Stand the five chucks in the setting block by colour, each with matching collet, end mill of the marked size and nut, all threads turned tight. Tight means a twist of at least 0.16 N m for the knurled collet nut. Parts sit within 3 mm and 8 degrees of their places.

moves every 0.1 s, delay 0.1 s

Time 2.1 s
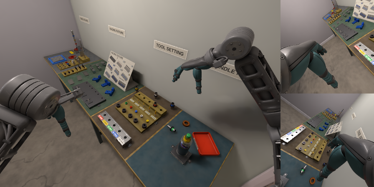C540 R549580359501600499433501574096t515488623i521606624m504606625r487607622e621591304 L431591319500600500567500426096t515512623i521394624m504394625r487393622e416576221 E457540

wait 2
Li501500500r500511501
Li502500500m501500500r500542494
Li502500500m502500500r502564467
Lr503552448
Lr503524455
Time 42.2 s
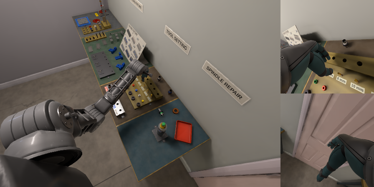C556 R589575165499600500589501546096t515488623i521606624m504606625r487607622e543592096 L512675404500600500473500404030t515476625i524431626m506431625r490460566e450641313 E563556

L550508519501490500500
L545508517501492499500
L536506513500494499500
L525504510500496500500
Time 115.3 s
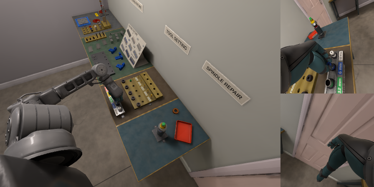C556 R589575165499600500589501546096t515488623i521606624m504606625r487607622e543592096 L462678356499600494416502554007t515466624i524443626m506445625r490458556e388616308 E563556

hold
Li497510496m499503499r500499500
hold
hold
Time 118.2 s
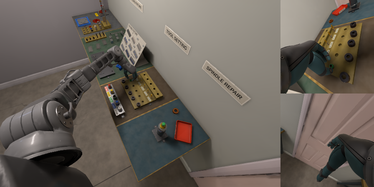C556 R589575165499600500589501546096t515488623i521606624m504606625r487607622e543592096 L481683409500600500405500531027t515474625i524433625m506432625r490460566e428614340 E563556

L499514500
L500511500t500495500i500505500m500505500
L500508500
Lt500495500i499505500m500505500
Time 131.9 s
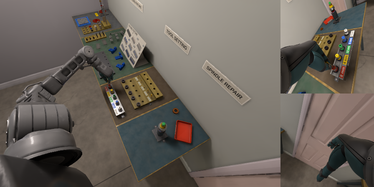C556 R589575165499600500589501546096t515488623i521606624m504606625r487607622e543592096 L444671390500600500405500531000t515462625i516446626m507456569r490459562e393614318 E563556

L500506500
L500506501
L500506501
L500506500
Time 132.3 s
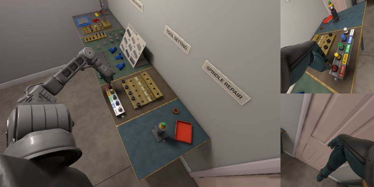C556 R589575165499600500589501546096t515488623i521606624m504606625r487607622e543592096 L444673390500600500405500531000t515462625i516446626m507456569r490459562e394614318 E563556

L500505500
L499505500
L499504500
L500504500
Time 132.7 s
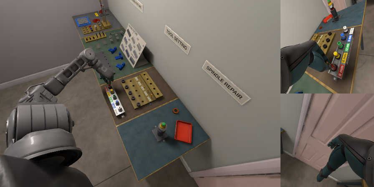C556 R589575165499600500589501546096t515488623i521606624m504606625r487607622e543592096 L444675390500600500405500531000t515462625i516446626m507456569r490459562e395615318 E563556

L500503500
hold
L500500499
hold
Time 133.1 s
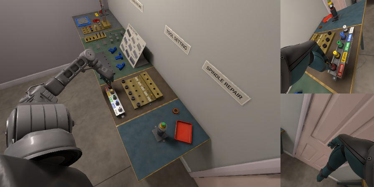C556 R589575165499600500589501546096t515488623i521606624m504606625r487607622e543592096 L444676390500600500405500531000t515462625i516446626m507456569r490459562e395615318 E563556

L500500500
hold
hold
hold
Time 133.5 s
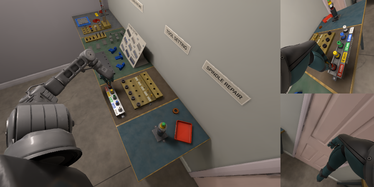C556 R589575165499600500589501546096t515488623i521606624m504606625r487607622e543592096 L444676390500600500405500531000t515462625i516446626m507456569r490459562e395615318 E563556

L500500500500499500500t501495499i500504499r500500499
L500500500500498500500t500499500i500501500r500500499
L500500499500498500500t500502500i500499500r500500501
L500498499t500504500i500497500r500500501
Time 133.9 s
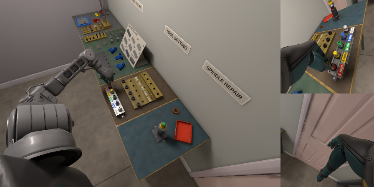C556 R589575165499600500589501546096t515488623i521606624m504606625r487607622e543592096 L444676390500600500404500529000t514463625i516445627m507456569r490459561e394615318 E563556

L500491500t500507499i498488500m500500501
L501483501t501499499i500497500m500500502r500500501
L507475502t500505500i499491499m500500503r500501502
L516473504t500503500i500497499r500501503
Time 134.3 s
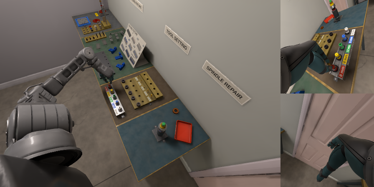C556 R589575165499600500589501546096t515488623i521606624m504606625r487607622e543592096 L445670390500600500404500529004t515467625i516440626m507456571r490459563e394614318 E563556

L531482508t500503500m500500502r500501503
L544496511m500500502
L551507512500501500500
L552510513
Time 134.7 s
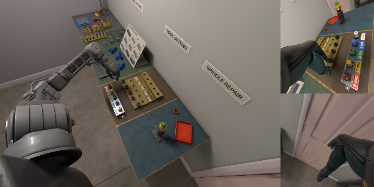C556 R589575165499600500589501546096t515488623i521606624m504606625r487607622e543592096 L461667394500600499404500529009t515470625i515436626m507456573r490460566e400613325 E563556

L551512513e530497525
L551512513i500501500
L551513512
L551512512501501499500
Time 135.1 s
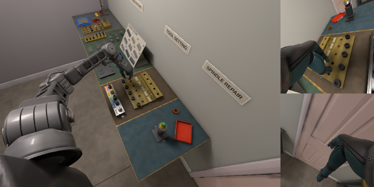C556 R589575165499600500589501546096t515488623i521606624m504606625r487607622e543592096 L481672399500600499404500530008t515470625i515437626m507456574r490460566e414613335 E563556

L547512511
L542511510
L533508508
L524505506500500500500
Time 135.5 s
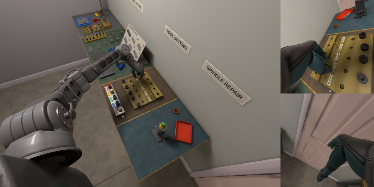C556 R589575165499600500589501546096t515488623i521606624m504606625r487607622e543592096 L498676404500600500405500530008t515470625i515437626m507456574r490460566e430614340 E563556

L512503503
hold
hold
hold
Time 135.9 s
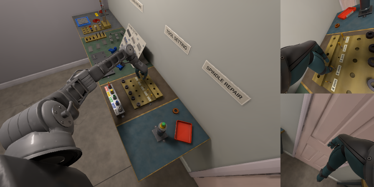C556 R589575165499600500589501546096t515488623i521606624m504606625r487607622e543592096 L501677405500600500405500531008t515470625i515437626m507456574r490460566e434615341 E563556

hold
L499509501
L499519502
L500523501
L501519500t500494500i500507500
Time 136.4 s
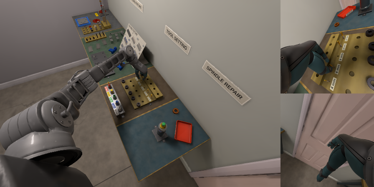C556 R589575165499600500589501546096t515488623i521606624m504606625r487607622e543592096 L501680405500600500405500530008t515470625i515437626m507456574r490460566e435615340 E563556

L500511500
L500506500t500494500i501507500
Lt500494499i501507499
Lt500494499i501506499
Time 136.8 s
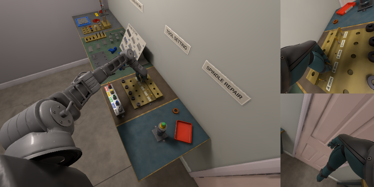C556 R589575165499600500589501546096t515488623i521606624m504606625r487607622e543592096 L501686405500600500405500530000t515464625i516444626m507456574r490460566e439617340 E563556

Lt500495500i500504500
Lt501497499i501505499
Lt501497499i501506498m500500498r500499498
Lt501497498m500500497r500500497
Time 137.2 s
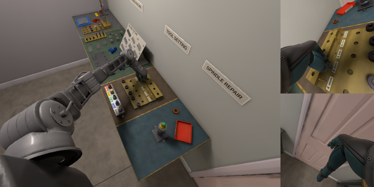C556 R589575165499600500589501546096t515488623i521606624m504606625r487607622e543592096 L501686405500600500405500530000t515462625i516446626m507456574r490460566e438617340 E563556

Lt501495498m500500497r500500497
Li501504498m500500497r500500497
hold
L500495499
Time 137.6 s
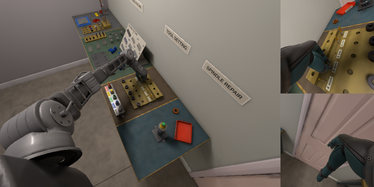C556 R589575165499600500589501546096t515488623i521606624m504606625r487607622e543592096 L501686405500600500405500530000t515462624i516446626m507456570r490460562e438617340 E563556

L499487499
L495478495
L488473487
L479473475e452500488
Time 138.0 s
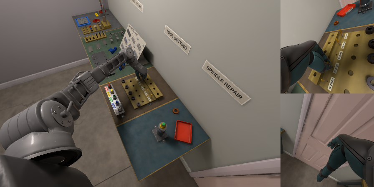C556 R589575165499600500589501546096t515488623i521606624m504606625r487607622e543592096 L500680404500600500405500530000t515462624i517446625m507456569r490459561e430616339 E563556

L472476466e447504479
L468479461e447505473
L466481459
L466481459
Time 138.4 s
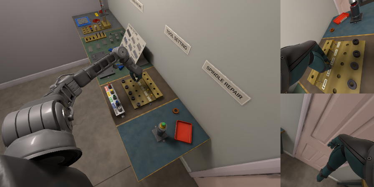C556 R589575165499600500589501546096t515488623i521606624m504606625r487607622e543592096 L489670390500600501405500530000t515462624i517446625m507456569r490459561e409617329 E563556

L466481459
L466484458
L465490458
L466499459
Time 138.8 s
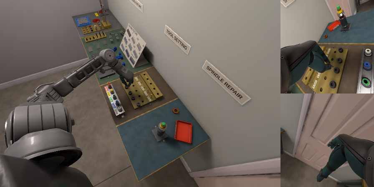C556 R589575165499600500589501546096t515488623i521606624m504606625r487607622e543592096 L475663373500600501405500530000t515462624i517446625m507456569r490459561e394618314 E563556

L469506462
L475509468
L481507476
L488504486
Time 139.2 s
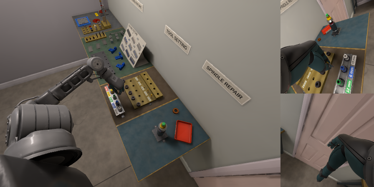C556 R589575165499600500589501546096t515488623i521606624m504606625r487607622e543592096 L465664360500600500405500530000t515462624i517446625m507456569r490459561e388620301 E563556

L495502494
hold
hold
hold
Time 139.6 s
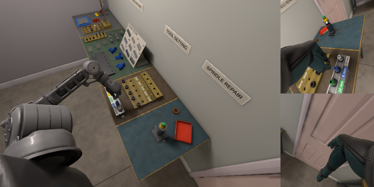C556 R589575165499600500589501546096t515488623i521606624m504606625r487607622e543592096 L462665356500600500405500530000t515462624i517446625m507456569r490459561e386620296 E563556

hold
L500502500
L501504500
L501506500
L501506500
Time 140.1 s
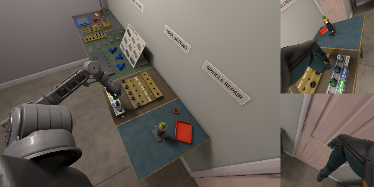C556 R589575165499600500589501546096t515488623i521606624m504606625r487607622e543592096 L462666356500600500405500531000t515462624i517446625m507456569r490459561e386620297 E563556

L501506500
L501505500
L500505500
L500506500
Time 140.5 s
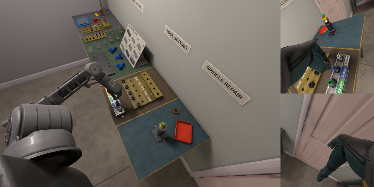C556 R589575165499600500589501546096t515488623i521606624m504606625r487607622e543592096 L462669356500600500405500530000t515462624i517446625m507456569r490459561e386621297 E563556

L500506500
L500506500
L500506500
L500506500
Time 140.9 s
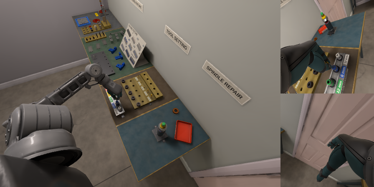C556 R589575165499600500589501546096t515488623i521606624m504606625r487607622e543592096 L462671356500600500405500531000t515462624i517446625m507456569r490459561e387621296 E563556

L500506500
L500506500
L500506500
L500506501
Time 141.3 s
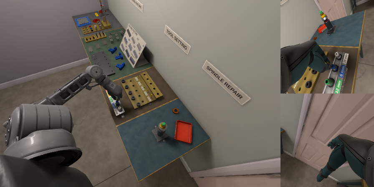C556 R589575165499600500589501546096t515488623i521606624m504606625r487607622e543592096 L462674356500600500405500530000t515462624i517446625m507456569r490459561e387622296 E563556

L500506501
L500505500
L500504500
L500504500
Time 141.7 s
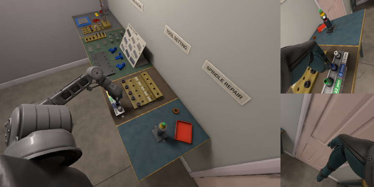C556 R589575165499600500589501546096t515488623i521606624m504606625r487607622e543592096 L462676356500600500405500531000t515462624i517446625m507456569r490459561e388622296 E563556

L500504500
hold
L500500500
hold
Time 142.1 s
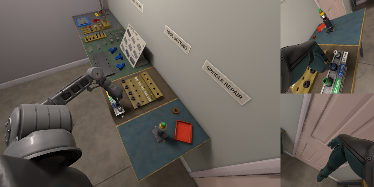C556 R589575165499600500589501546096t515488623i521606624m504606625r487607622e543592096 L462677356500600500405500531000t515461624i517447625m507456569r490459561e388622296 E563556

hold
hold
hold
hold
L499500499500499500500t501498499m500500499
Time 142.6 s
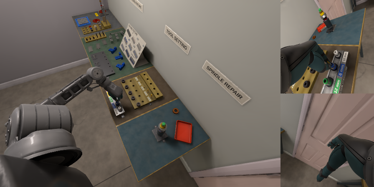C556 R589575165499600500589501546096t515488623i521606624m504606625r487607622e543592096 L462676356500600500405500531000t515461624i517448625m507456569r490459561e388622296 E563556

L499500499500498500500t500499500i500501500
Lt500501500i500499500m500500501
L500498500t500501500m500500501
L500492500t501503500i500497500
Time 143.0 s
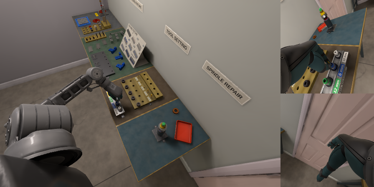C556 R589575165499600500589501546096t515488623i521606624m504606625r487607622e543592096 L462676356500600500404500529000t515461624i517447625m507456569r490459561e388622295 E563556

L501484500t500505500i499494500
L507476502t500510500i498489500m500500502r500500502
L516473504500501500500t500508500m500501503r500500504
L532481508500502500500m500501503
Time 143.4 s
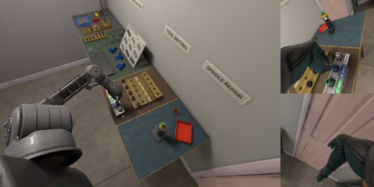C556 R589575165499600500589501546096t515488623i521606624m504606625r487607622e543592096 L464669357500600500404500529006t515468624i516439625m507456571r490459562e388621298 E563556

L544494511500503500500m499500502r500500503
L551504512500504500500m499500502
L551507512501504500500i500499500
L551508512501504500500m500500501
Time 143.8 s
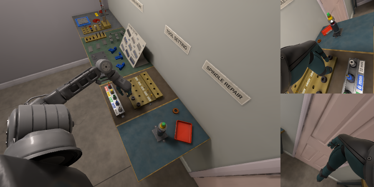C556 R589575165499600500589501546096t515488623i521606624m504606625r487607622e543592096 L479667360500600500405500533011t515472624i515435625m506457573r490459566e394622309 E563556

L551508513500504499500
L551508513500504499500
L550509512500504499500
L546510511500504500500
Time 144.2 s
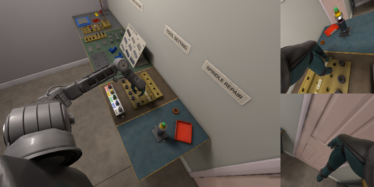C556 R589575165499600500589501546096t515488623i521606624m504606625r487607622e543592096 L502671366500600500408500539011t515472624i515435625m506457574r490459566e412623326 E563556

L540510509500503500500
L531508507501502500500
L522506505
L512503503
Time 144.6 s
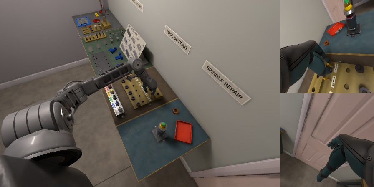C556 R589575165499600500589501546096t515488623i521606624m504606625r487607622e543592096 L516674370499600500409499542011t515472624i515435625m506457574r490459566e425624331 E563556

L504501501500500499500
hold
hold
hold
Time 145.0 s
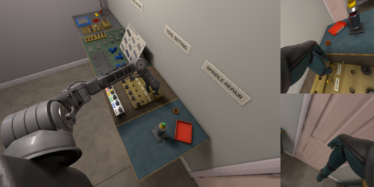C556 R589575165499600500589501546096t515488623i521606624m504606625r487607622e543592096 L518675370500600500409500542011t515472624i515435625m506457574r490459566e426624331 E563556

L501507500
L501514500
L500520500
L500520500
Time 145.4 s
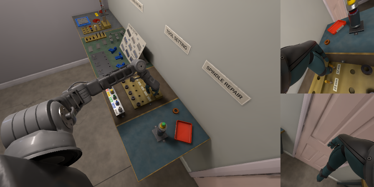C556 R589575165499600500589501546096t515488623i521606624m504606625r487607622e543592096 L519678370500600500409500542011t515472624i515435625m506457574r490459566e427625331 E563556

L500518500
L500514500t500496500i500504500
L500509500
Li500504500
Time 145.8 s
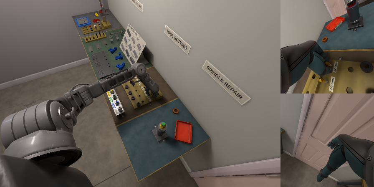C556 R589575165499600500589501546096t515488623i521606624m504606625r487607622e543592096 L519686370500600500409500542007t515469624i515437625m506457574r490459566e429627329 E563556

L500501500t500497500i500504500
Li501504500
Lt500497500i501504500
Lt500497500i501504500
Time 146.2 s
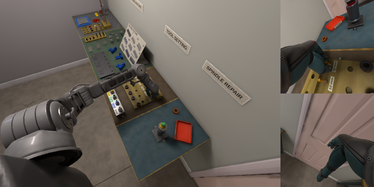C556 R589575165499600500589501546096t515488623i521606624m504606625r487607622e543592096 L519686370500600500409500542002t515466624i516442625m506457574r490459566e429627329 E563556

Li500504500
Lt500497500i500502500
Lt500498500i500503499
Lt500497499i500504498m500500497r500500498
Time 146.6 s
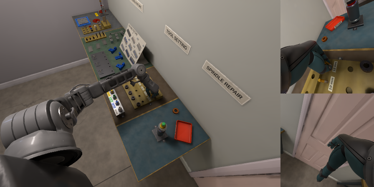C556 R589575165499600500589501546096t515488623i521606624m504606625r487607622e543592096 L519686370500600500409500542000t515465624i516443626m506457574r490459566e429627329 E563556

Lt500496499i501506498r500500497
L500496500i501505499m500500497
L499487500m500500497r500500497
L493478500m500500497
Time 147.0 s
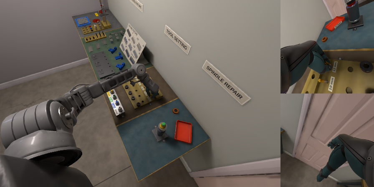C556 R589575165499600500589501546096t515488623i521606624m504606625r487607622e543592096 L519684370500600500409500542000t515465624i516444626m506457571r490459563e428627329 E563556

L481472500r500499498
L468472499
L456475498
L450479498
